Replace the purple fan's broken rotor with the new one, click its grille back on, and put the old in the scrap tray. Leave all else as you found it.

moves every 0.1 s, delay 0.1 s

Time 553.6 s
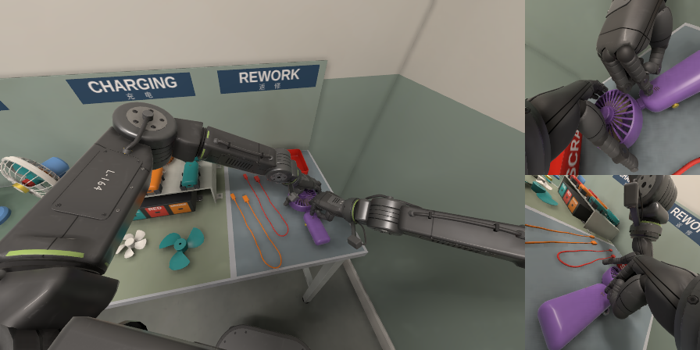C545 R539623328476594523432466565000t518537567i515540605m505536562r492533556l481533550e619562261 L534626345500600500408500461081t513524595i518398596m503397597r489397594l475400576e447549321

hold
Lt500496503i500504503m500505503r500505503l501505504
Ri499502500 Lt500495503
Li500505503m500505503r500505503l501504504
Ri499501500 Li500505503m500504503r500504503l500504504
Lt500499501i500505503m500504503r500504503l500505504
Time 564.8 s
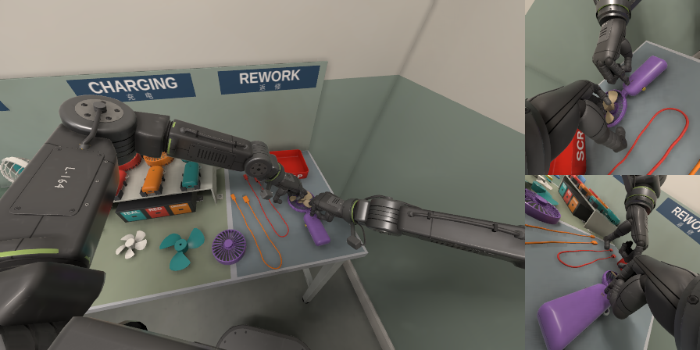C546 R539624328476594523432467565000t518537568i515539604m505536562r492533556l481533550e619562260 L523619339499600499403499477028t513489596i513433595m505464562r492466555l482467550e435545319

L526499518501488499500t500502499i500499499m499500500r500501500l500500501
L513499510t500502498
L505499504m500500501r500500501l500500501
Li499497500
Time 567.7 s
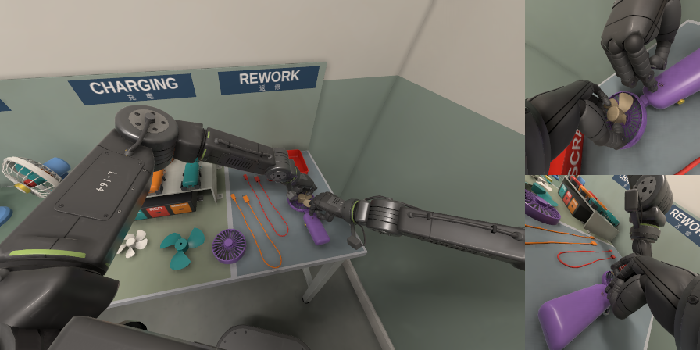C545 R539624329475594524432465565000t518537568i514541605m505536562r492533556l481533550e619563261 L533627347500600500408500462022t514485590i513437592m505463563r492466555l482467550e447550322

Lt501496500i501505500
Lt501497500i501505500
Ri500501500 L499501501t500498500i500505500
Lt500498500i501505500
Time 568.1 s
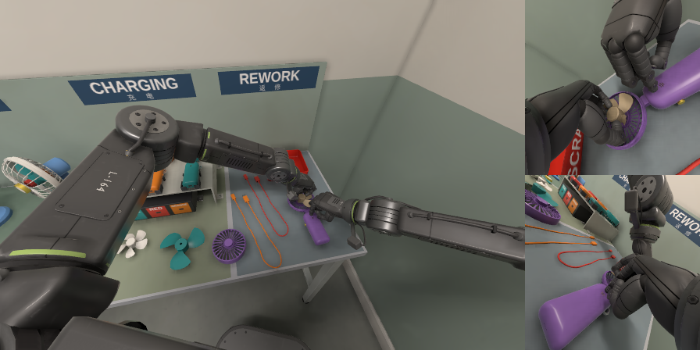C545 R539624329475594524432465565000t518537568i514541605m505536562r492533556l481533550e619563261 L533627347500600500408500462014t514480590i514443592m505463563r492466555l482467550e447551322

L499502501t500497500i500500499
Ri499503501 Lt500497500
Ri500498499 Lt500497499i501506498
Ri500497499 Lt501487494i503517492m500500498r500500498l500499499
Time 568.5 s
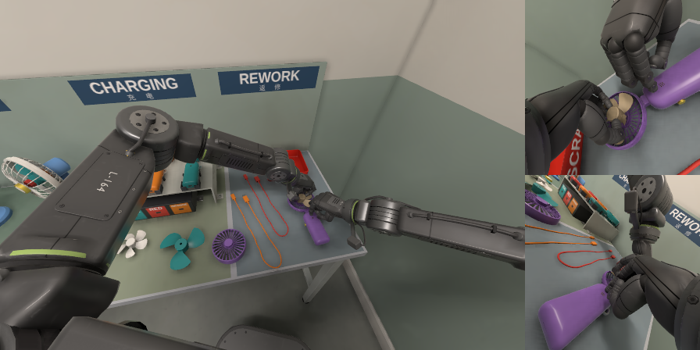C545 R539624329475594524432465565000t518537568i514541604m505536562r492533556l481533550e619563261 L533628347500600500408500462011t514477590i515444592m505463563r492466555l482467550e447551322

Ri501496499 Lt502478488i505524485m500500497l501500498
Ri501495498 Lt503475486i506525482r500500497
Ri500498499 Lt503474485i506526482m500500497l501500498
Ri501496498 Lm500500497r500500498l500500498
Ri501494497 Lr500500498l500500498
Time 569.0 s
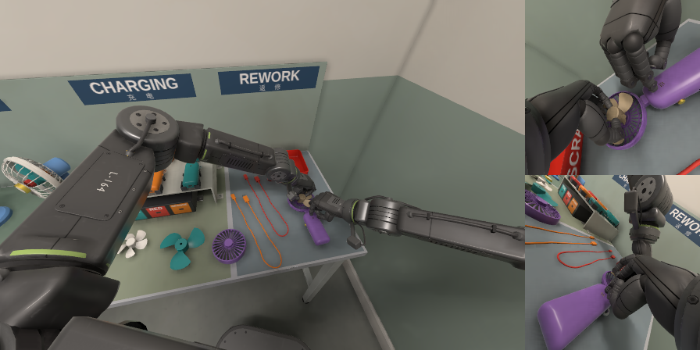C545 R539624329475594524432465565000t518537568i514540604m505536562r492533556l481533550e619563261 L534628347500600500408500462010t514476590i515444592m505463559r492466552l483467547e448551322

Ri501492497 L499502501m500500497r500500498l500500498
hold
R500515499i502491497 Lm500500497r500500498l500499498
Ri501493497 L500499501e502497500
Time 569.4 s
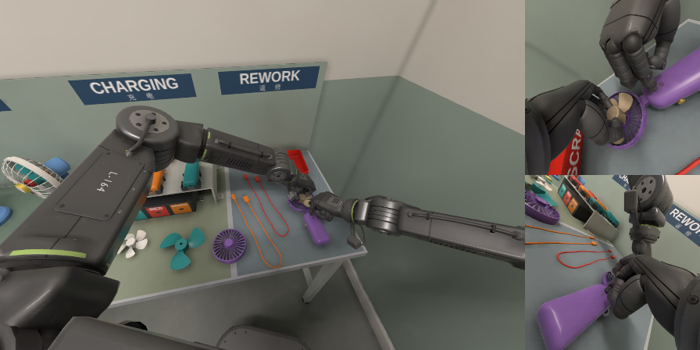C545 R539624329475594524432466565000t518537568i515539604m505536562r492533556l481533550e619563261 L534628347500600500408500462010t514476590i515444592m505463555r492467550l482467545e448551322

Ri502491496 L500494501e502494500
Ri501490495 L500487501m500499499r500499499l500499499e500488499
L500479501e497487499
R500509498i499491495 L498470507500497500500e494483498
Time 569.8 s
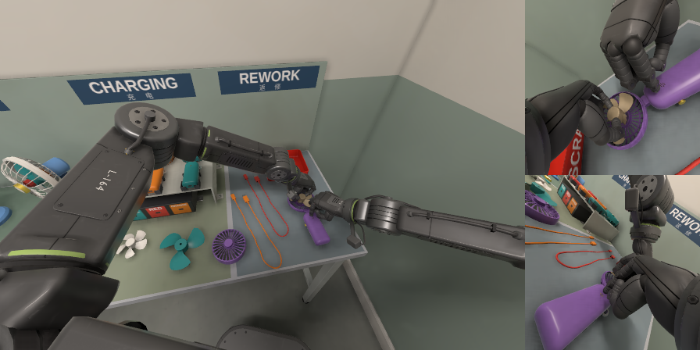C545 R538624329475594524432466565000t518537568i517537603m505536562r492533556l481533550e619563261 L533626347500600500408500462010t515476591i515444592m505463554r492466549l482466544e448549321

R502498499i501492496 L495471519500492500500
R507483501 L493476536500485500500t503475483m500500499r500499499l500499499
R514466503 L490485548500480500500
R518459503i499503502e501445497 L488492546500480500500
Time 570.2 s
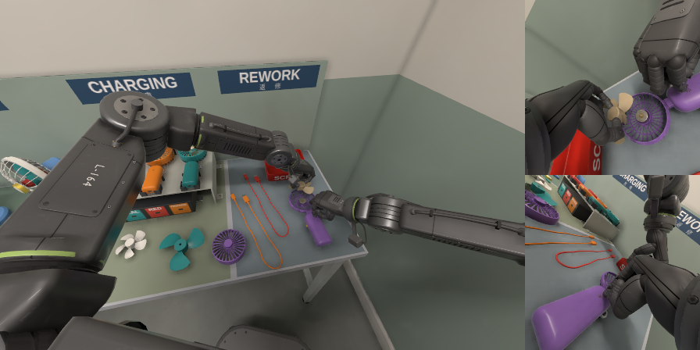C546 R540619328476595522432467566000t518537568i516530600m505536562r492533556l481533550e619557259 L531616356500600500414500450010t515476591i514444592m505462553r492465548l482465543e446544319

R520468503i499507503e498446498 L489496537501484500500
R521481504i499506503e494453501 L491499528501488500500r499499499
R521489506 L494500524501490500500
R522491507t500501500i500501501 L495501522501491500500
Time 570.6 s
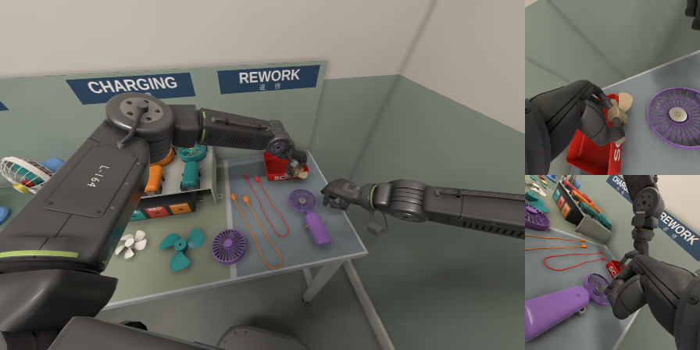C546 R547611330476594523432467565000t518536568i515537604m505536562r492533556l481533550e619541259 L529615368500600500423500436010t515476591i514444592m505462552r491464547l481464543e448545320

R522492507i500502501e491470502 L495500521501491500500
R523492506e498484496 L493500521500491500500e510504500
R524492505e504497491 L493499522500490500500
R526492505i499502501e506500489 L494499523500490500500
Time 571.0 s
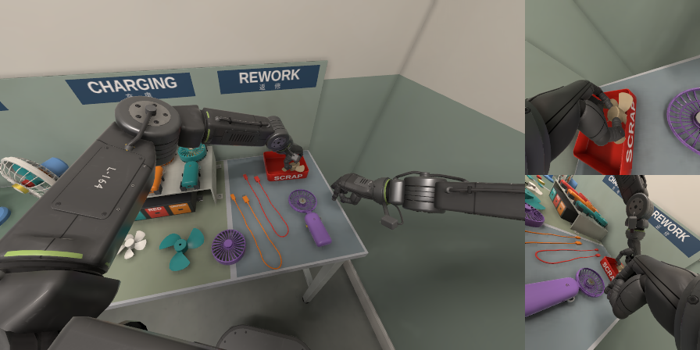C546 R554609332476594523432467565000t518537568i515539604m505536562r492533556l481533550e617534259 L527616374500600499429499429010t515476591i514444592m505462552r491464547l481464543e450546320

R525493505e505502491 L494500523501490500500
R524493506 L493502526501489500500
R525492506 L491509534501486500500
R523492505e504503493 L490519537501484500500
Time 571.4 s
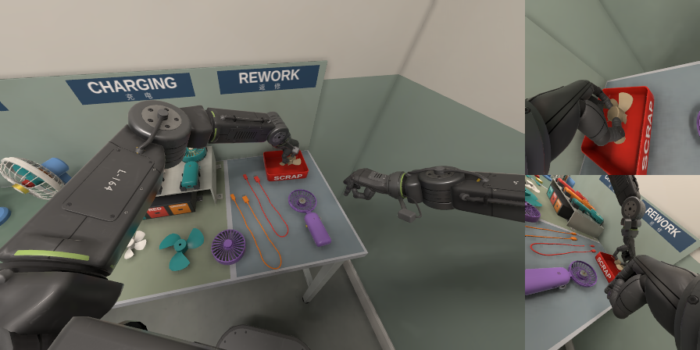C546 R563606335476595522432467565000t518537568i515540604m505536562r492533556l481533550e619533254 L525616384500600500440499420010t515476591i514444592m505462552r491464547l481464543e455550320

R516494504 L493531527501488500500
L496538514
L498534503
L498524500
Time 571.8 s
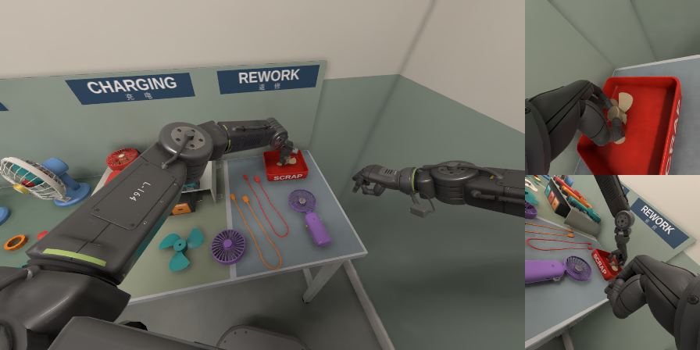C546 R568605336476595522432467566000t518537568i515540604m505536562r492533556l481533550e620534252 L523626392500600500449499414010t515476591i514444592m505462552r491464547l481464543e461558319

L498512498
hold
L499501498
hold
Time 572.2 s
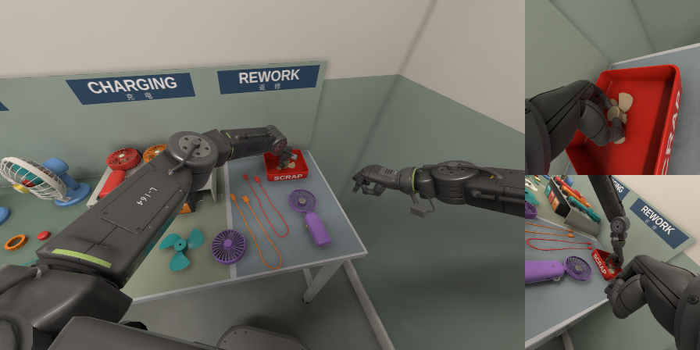C546 R568605336476595522432468566000t518537568i515540604m505536562r492533556l481533550e620534253 L523630392500600500449500414010t515476591i514444592m505462552r491464547l481464543e463562319

hold
L499499498t502476485i506525483
L499498498t500488494i502513494
L499496499t500501500i500500501
L498494499t500501500i500499500
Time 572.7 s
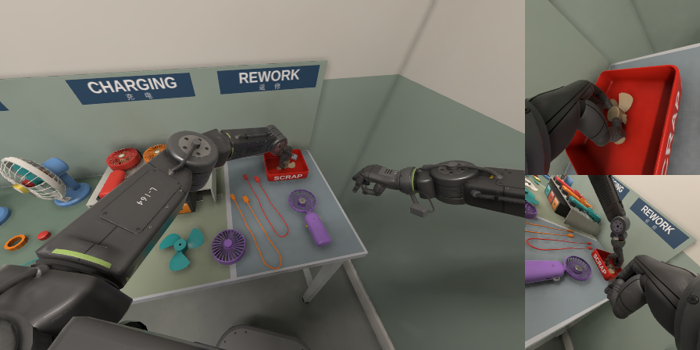C546 R568605336476595522432468566000t518537568i515540604m505536562r492533556l481533550e620534253 L523630392499600500449500414010t515476591i514444592m505462552r491464547l481464543e463562319

L498490498t500502500i500498500
L498484497t500502500i500498499
L496470494500501499500t500504499i500496499e487476503
L492459488500504499500t499509500i499491499m500501504r500501503l501502502
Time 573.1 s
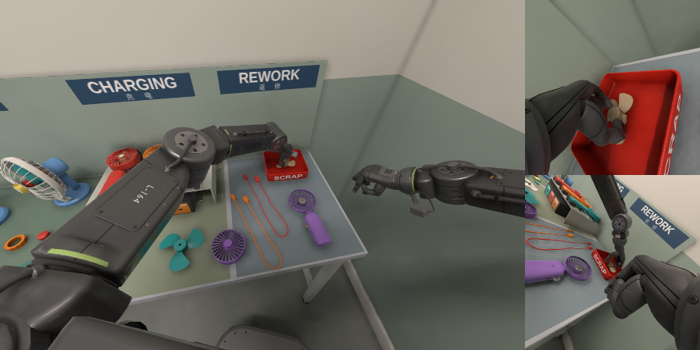C546 R568605336476595522432468566000t518537568i515540604m505536562r492533556l481533550e620534252 L523626392500600500449500414014t515479591i514442592m505462552r491464547l481464543e462560319

L481464473500509500500t497510500i499490499m500500505l501503503
L470477458499515500500m500500505r500502506l500501503
L462490446499519500500m500500505r500501503l500501502e434471496
L459495441499521500500t501501500m500500505l500499503
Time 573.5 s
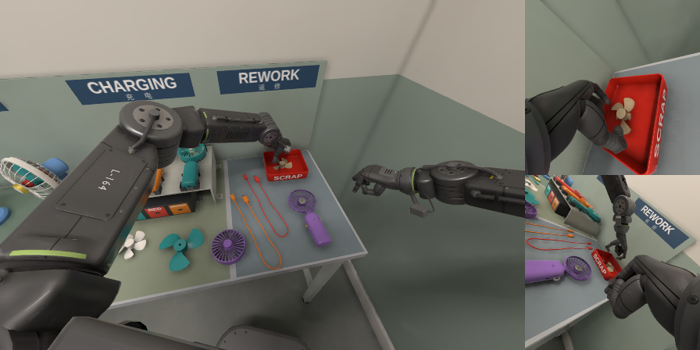C546 R568605336476595522432467566000t518537568i515540604m505536562r492533556l481533550e620534252 L515616381500600501438501422029t512489591i513431591m505463558r491466552l482466546e444546320

L459498439499521500500t501500500r500500502l501501504
L459499439499521500500i500501500m500500502
L459500440499521500500e441495480
L459500440499521500500r500500502
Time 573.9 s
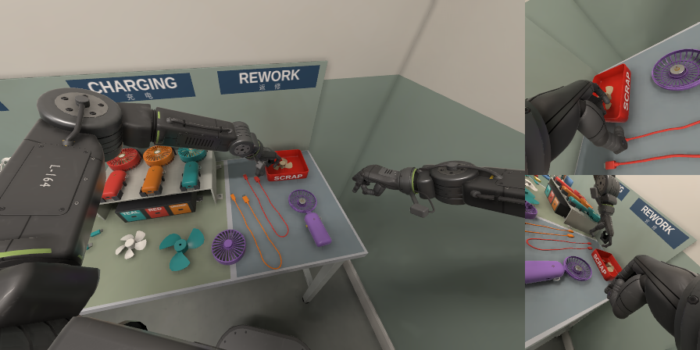C546 R568605336476595522432467566000t518537568i515540604m505536562r492533556l481533550e620534253 L504616364500600501423501436029t513489591i513432591m505463562r491466554l482467549e428542317

L459500440499522500500e443508473
L458500441499521500500
L456500443499519500500
L453500446499517500500
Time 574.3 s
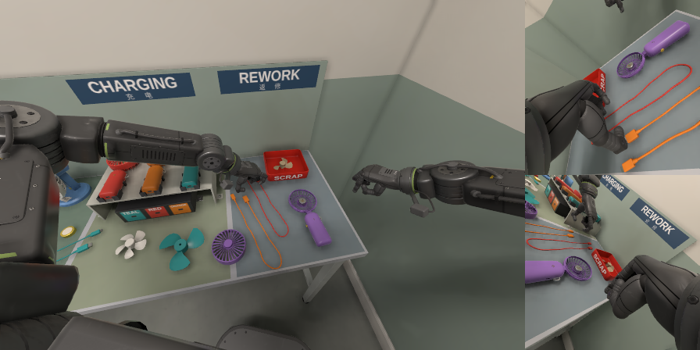C546 R568604336476595522432468566000t518537568i515540604m505536562r492533556l481533550e620534253 L488615343500600501409501459029t513489591i513432591m505463562r491466555l482467550e403543305

L449500450499513500500
L446500454499510500500e449520446
L441500461499505501500e452523439
L438500466499500501500
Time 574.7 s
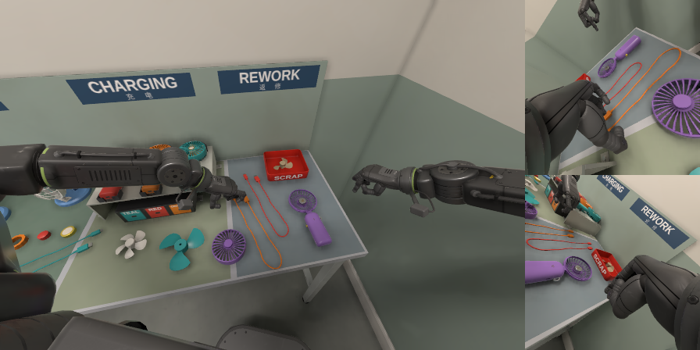C546 R568605336476595522432468566000t518537568i515540604m505536562r492533556l481533550e620534253 L473615329501600501405501470029t513489591i513432591m505463562r491466555l482467550e390547293

L435501472499496501500
L433501475499492501500
L432500478499488500500
L431500480499485500500
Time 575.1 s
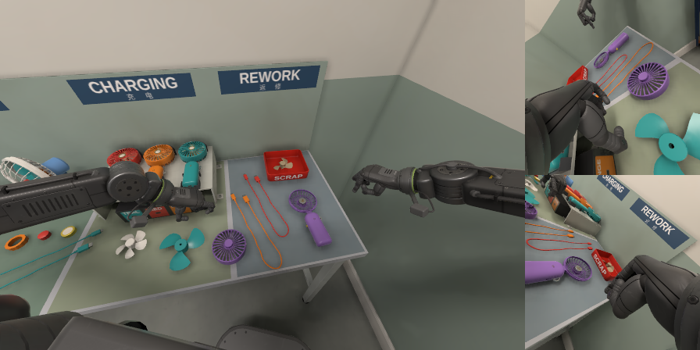C546 R568605336477595522432468566000t518537568i515540604m505536562r492533556l481533550e620534253 L449615319501600501407501463029t513489591i513432591m505463562r491466555l482467550e374557262

L431500482499482501500e494525423
L432500484499479501500
L434500486499477501500
L436502487499476501500
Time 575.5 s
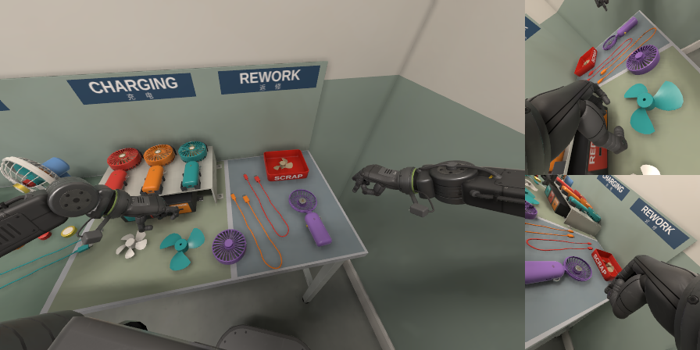C545 R568605336477595522432468566000t518537568i515540604m505536562r492533556l481533550e620534253 L429615315501600501416501446029t513489591i513432591m505463562r491466555l482467550e373563242

L438508488500477501500e510510452
L443515489500478501500e511511462
L458523492500484501500
L475527495499490501500
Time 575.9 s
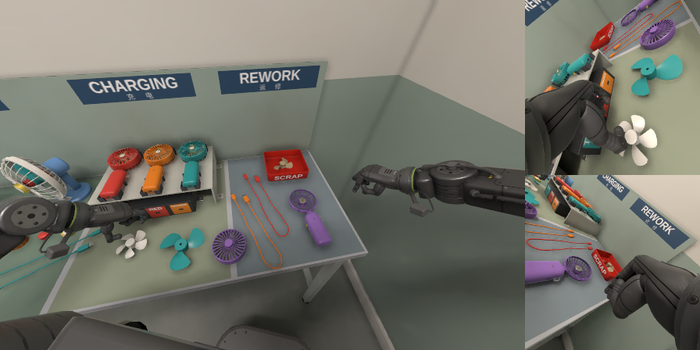C545 R568605336477595522432468566000t518537568i515540604m505536562r492533556l481533550e620534254 L408620311501600500434501425029t513489591i513432591m505463562r491466555l482467550e376568223

L489521497
hold
hold
L500500499
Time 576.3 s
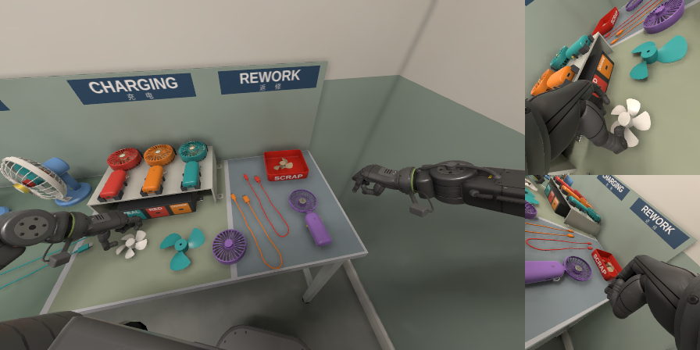C545 R568605336477595522432468566000t518537568i515540604m505536562r492533556l481533550e620534253 L405625311500600500437500422029t513489591i513432591m505463562r491466555l482467550e376569222

hold
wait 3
L501499498
hold
hold
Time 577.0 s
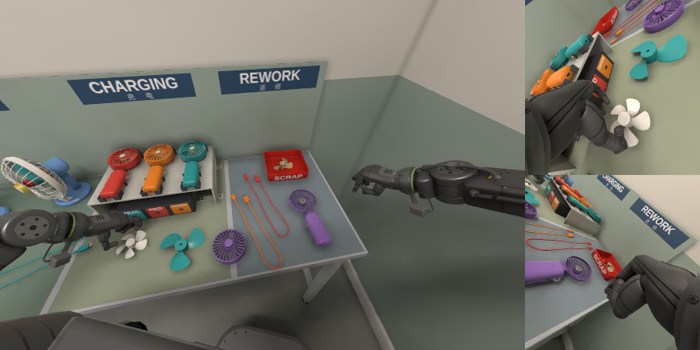C545 R568605336477595522432468566000t518537568i515540604m505536562r492533556l481533550e620534253 L405625311500600500437500423029t513489591i513432591m505463562r491466555l482467550e376568223

hold
L500505497t500497500i500503500
L500511495t500496499
L500516494t500488497i501511497m500500498r500500498l500499499
L501516496t500498499i500503499m500500501r501500500l500499500
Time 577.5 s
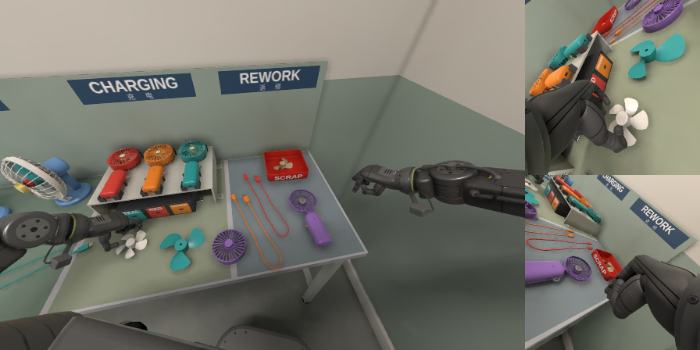C545 R568605336477595522432468566000t518537568i515540604m505536562r492533556l481533550e620534253 L405627310500600500437500422025t513486591i513435591m505463562r491466555l482467550e377569222

L501511498t501492498i502509497m500500499r500500499l500500499
L501506499t500504501i499496502m500500501r500500501l500500501
hold
Li499494502
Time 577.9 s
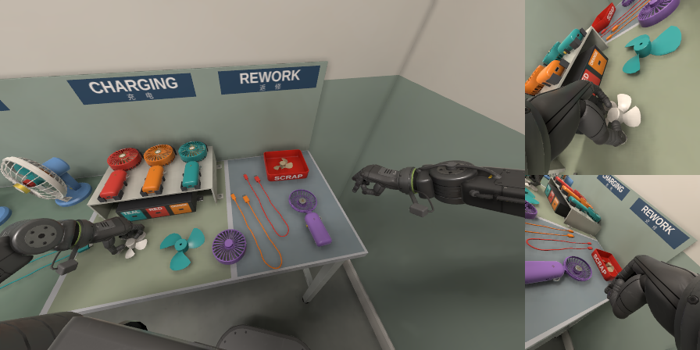C545 R568605336477595522432468566000t518537568i515540604m505536562r492533556l481533550e620534253 L405631309500600500437500423017t513482590i514440590m505463562r492466555l482467550e376569222

hold
hold
Lt501496500i501505500
hold
hold
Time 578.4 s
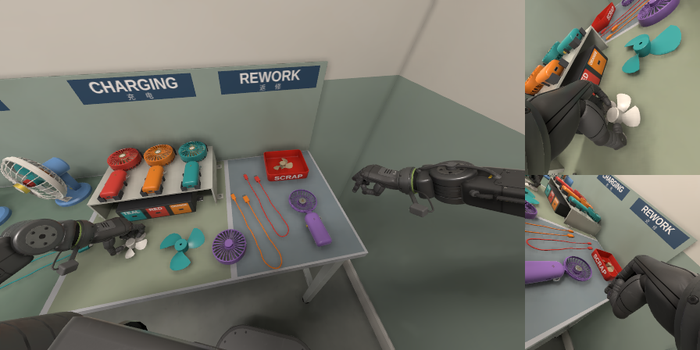C545 R568605336477595522432468566000t518537568i515540604m505536562r492533556l481533550e620534253 L405631309500600500437500422018t514482590i514439592m505463562r492466555l482467550e376569222

Lt500497500i500505500
Li500505500
Lt500498500i500505500
Lt501497500i501505500
